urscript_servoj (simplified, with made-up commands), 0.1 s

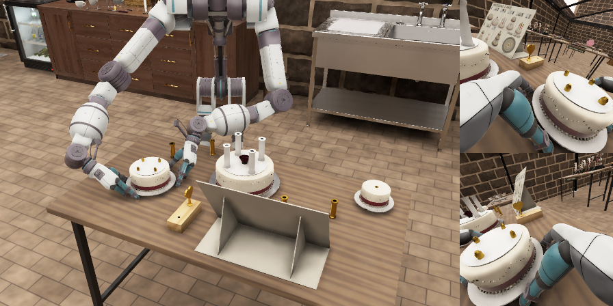R joints 60 35 -58 33 127 -69 -47, 742 -338 774, -36 61 -71, 86 51 0, 86, tips 22 -15 152, 22 129 153, 8 54 93. L joints 37 14 -65 91 -18 -57 122, 649 -175 774, 35 -61 -71, -87 -49 0, 86, tips 23 15 152, 22 -130 153, 8 -54 93. Torso joints 551. Base. Camera 2110 132 1750, -86 -3 -51, -3 100 -1
right: servoj([1.0434, 0.6193, -1.0152, 0.5806, 2.2249, -1.2005, -0.8130])
right: rq_move(70)
right: set_thumb([0.022, -0.015, 0.152])
right: set_index([0.022, 0.129, 0.153])
right: set_middle([0.008, 0.054, 0.093])
left: servoj([0.6532, 0.2507, -1.1412, 1.5884, -0.3086, -0.9964, 2.1338])
left: rq_move(70)
left: set_thumb([0.023, 0.015, 0.152])
left: set_index([0.022, -0.130, 0.153])
left: set_middle([0.008, -0.054, 0.093])
set_torso([0.551])
set_base([0.000, 0.000, 0.0000])

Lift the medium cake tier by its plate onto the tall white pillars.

right: servoj([1.0301, 0.6310, -1.0093, 0.6181, 2.2263, -1.1820, -0.8069])
right: rq_move(73)
right: set_thumb([0.020, -0.014, 0.152])
right: set_index([0.022, 0.128, 0.153])
right: set_middle([0.008, 0.054, 0.094])
left: servoj([0.6552, 0.2397, -1.1406, 1.5774, -0.3178, -0.9974, 2.1345])
left: rq_move(72)
left: set_thumb([0.021, 0.014, 0.152])
set_base([0.000, 0.000, -0.0001])
